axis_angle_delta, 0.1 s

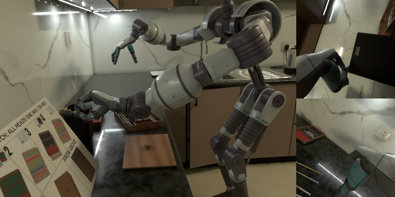R 676 -332 1067, 0 0 -100, 100 0 0, 119, tips 21 -14 152, 30 130 154, 6 130 154. L 938 414 968, 88 31 -35, -47 61 -64, 0, tips 24 -50 133, 27 -69 135, 9 -54 88. Base. Camera 814 1361 1284, -16 -95 -28, -98 18 -4

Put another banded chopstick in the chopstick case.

right position: 0.0 0.0 0.0; index: 0.0 0.0 0.0; middle: 0.0 0.0 0.0
left position: 0.0 0.1 0.0; thumb: 0.0 -0.2 -0.1; index: 0.0 0.2 -0.1; middle: 0.0 0.0 -0.4
base: 0.0 0.0 0.0
